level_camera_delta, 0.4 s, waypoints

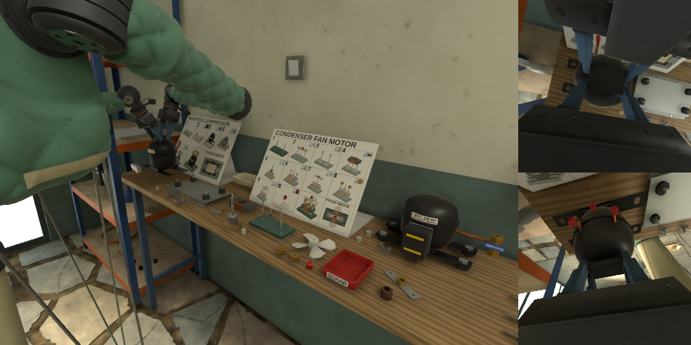R -440 255 1322, -25 93 -28, 74 0 -67, 60. L -464 256 1295, 32 88 35, 74 0 -67, 60. Base. Camera 459, 0 31 95, 100 0 0

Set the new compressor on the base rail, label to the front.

R511477487499500501490 L511478486501500499490 B500500500
